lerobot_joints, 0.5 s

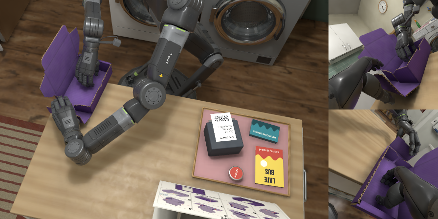R joints 38 4 -68 100 21 -75 27, 359 141 837, -1 -1 -100, 66 75 -1, 38, tips 15 20 124, 21 72 125, 3 74 125, -12 75 122, -28 77 109. L joints 47 36 -29 38 121 -99 -103, 495 281 884, 0 -64 -77, -1 77 -64, 94, tips 15 8 124, 21 -101 125, 4 -101 125, -13 -102 121, -28 -101 104. Torso joints 332. Base. Camera 463 942 1988, -24 -42 -87, -91 41 5
{"right_j1.pos": 38.0, "right_j2.pos": 4.1, "right_j3.pos": -67.7, "right_j4.pos": 100.0, "right_j5.pos": 21.2, "right_j6.pos": -75.3, "right_j7.pos": 26.9, "right_grip.pos": 40, "right_thumb_x.pos": 14.9, "right_thumb_y.pos": 19.6, "right_thumb_z.pos": 124.1, "right_index_x.pos": 21.0, "right_index_y.pos": 71.8, "right_index_z.pos": 124.7, "right_middle_x.pos": 3.5, "right_middle_y.pos": 74.3, "right_middle_z.pos": 124.7, "right_ring_x.pos": -12.4, "right_ring_y.pos": 74.8, "right_ring_z.pos": 121.8, "right_little_x.pos": -28.0, "right_little_y.pos": 76.7, "right_little_z.pos": 108.8, "left_j1.pos": 47.1, "left_j2.pos": 35.6, "left_j3.pos": -29.3, "left_j4.pos": 37.8, "left_j5.pos": 120.6, "left_j6.pos": -99.2, "left_j7.pos": -102.8, "left_grip.pos": 98, "left_thumb_x.pos": 14.8, "left_thumb_y.pos": 7.7, "left_thumb_z.pos": 124.2, "left_index_x.pos": 21.0, "left_index_y.pos": -101.3, "left_index_z.pos": 125.2, "left_middle_x.pos": 4.2, "left_middle_y.pos": -100.9, "left_middle_z.pos": 125.2, "left_ring_x.pos": -12.6, "left_ring_y.pos": -101.6, "left_ring_z.pos": 121.4, "left_little_x.pos": -27.6, "left_little_y.pos": -100.5, "left_little_z.pos": 104.4, "t1.pos": 331.7, "forward.pos": 0.0, "left.pos": 0.0, "turn_left.pos": 0.0}

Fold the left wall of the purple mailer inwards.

{"right_j1.pos": 37.7, "right_j2.pos": 4.1, "right_j3.pos": -68.3, "right_j4.pos": 98.8, "right_j5.pos": 21.8, "right_j6.pos": -76.1, "right_j7.pos": 26.5, "right_grip.pos": 38, "right_thumb_x.pos": 14.8, "right_thumb_y.pos": 19.4, "right_thumb_z.pos": 124.4, "right_index_x.pos": 21.2, "right_index_y.pos": 67.1, "right_index_z.pos": 124.4, "right_middle_x.pos": 3.8, "right_middle_y.pos": 74.7, "right_middle_z.pos": 125.2, "right_ring_x.pos": -12.3, "right_ring_y.pos": 74.3, "right_ring_z.pos": 122.0, "right_little_x.pos": -28.0, "right_little_y.pos": 76.7, "right_little_z.pos": 108.8, "left_j1.pos": 43.7, "left_j2.pos": 37.3, "left_j3.pos": -30.2, "left_j4.pos": 46.6, "left_j5.pos": 126.1, "left_j6.pos": -99.9, "left_j7.pos": -99.7, "left_grip.pos": 98, "left_thumb_x.pos": 14.6, "left_thumb_y.pos": 7.8, "left_thumb_z.pos": 124.2, "left_index_x.pos": 20.9, "left_index_y.pos": -100.5, "left_index_z.pos": 124.4, "left_middle_x.pos": 4.1, "left_middle_y.pos": -100.6, "left_middle_z.pos": 125.4, "left_ring_x.pos": -12.5, "left_ring_y.pos": -100.9, "left_ring_z.pos": 121.6, "left_little_x.pos": -27.5, "left_little_y.pos": -100.7, "left_little_z.pos": 104.5, "t1.pos": 331.0, "forward.pos": 0.0, "left.pos": 0.0, "turn_left.pos": 0.0}
